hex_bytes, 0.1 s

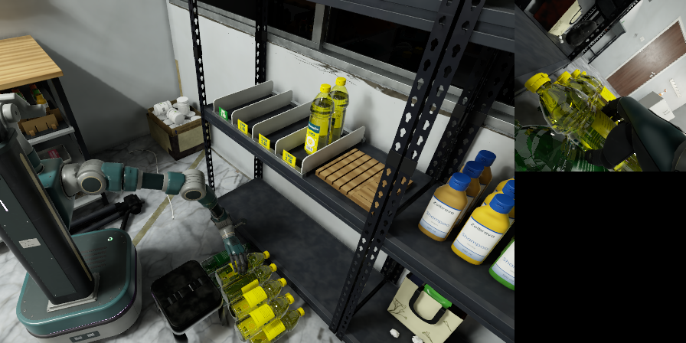R -61 1251 833, 8 88 -47, 52 -44 -73, 64, tips 16 9 125, 21 87 126, 4 88 125, -13 89 122, -28 86 110. Base. Camera 1360, 1 64 77, 100 -1 0

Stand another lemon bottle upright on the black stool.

81385D73D8008008007D4800800800800800800800800800800800800800800800800800800
